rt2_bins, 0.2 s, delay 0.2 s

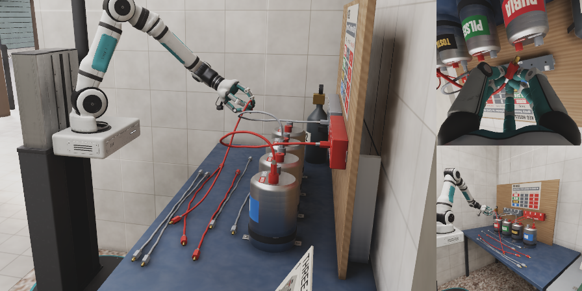R 626 235 298, 86 -22 -47, 51 27 81, 10, tips 0 -19 147, 13 4 144, 2 6 140, -7 11 144, -12 -8 144. Base. Camera 867 -1380 635, -21 93 -29, 97 23 0

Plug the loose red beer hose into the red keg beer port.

0 157 129 127 92 114 154 244 128 128 128 128 128 128 128 128 128 128 128 128 128 128 128 128 128 128
